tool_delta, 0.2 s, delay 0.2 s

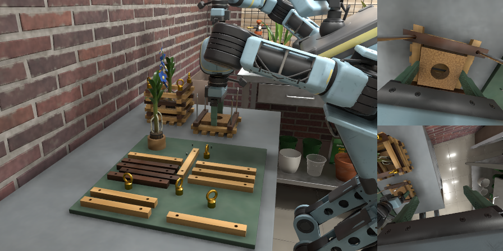R 125 146 1373, 0 100 0, 29 0 96, 110. L 104 393 1082, 0 100 0, -29 0 -96, 93. Base. Camera 433, 0 36 93, 100 0 0

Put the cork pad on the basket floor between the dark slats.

R500500500 L500500502500500500515 B500500500
